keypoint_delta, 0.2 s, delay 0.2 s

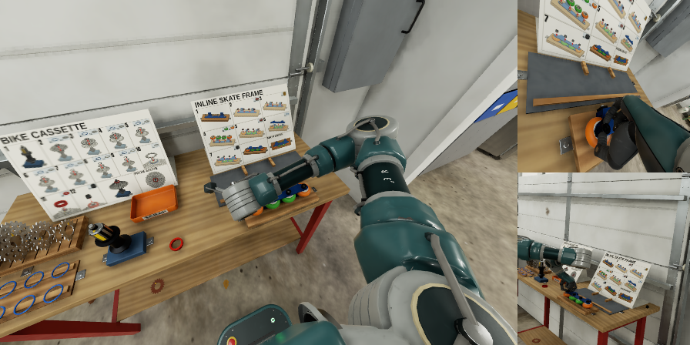R -14 522 316, 0 100 1, 37 -1 93, 8, tips 17 31 106, 18 62 108, 6 45 62, -10 43 56, -22 42 51. Base. Head -23 48. Camera 570, 0 74 67, 100 0 0

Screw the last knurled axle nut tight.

R502500502527499495471499505t499494500i499505500m500500500r500499500l501500500 B500500500 E501500
